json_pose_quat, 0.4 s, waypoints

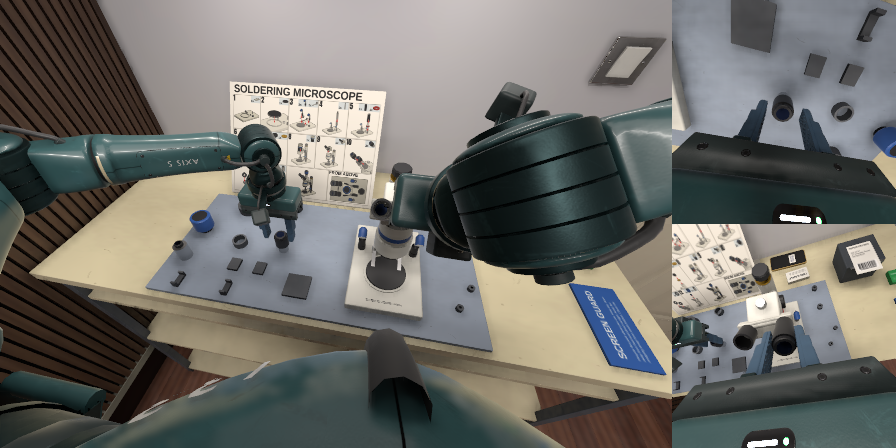R 367 -65 1116, 70 -2 -71, -3 -100 0, 30. L 461 203 922, 0 0 -100, 1 100 0, 46. Base. Head 10 46. Camera 109 14 1345, 68 12 -72, 17 -99 0
{"right": {"position": [0.367, -0.065, 1.116], "rotation": [0.004, 0.925, -0.012, 0.380], "gripper": 0.030}, "left": {"position": [0.461, 0.203, 0.922], "rotation": [0.002, 0.006, 1.000, 0.002], "gripper": 0.046}, "base": [0.000, 0.000, 0.000], "head": [0.173, 0.802]}

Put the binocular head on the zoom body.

{"right": {"position": [0.370, -0.066, 1.113], "rotation": [0.006, 0.925, -0.010, 0.380], "gripper": 0.000}, "head": [0.171, 0.801]}
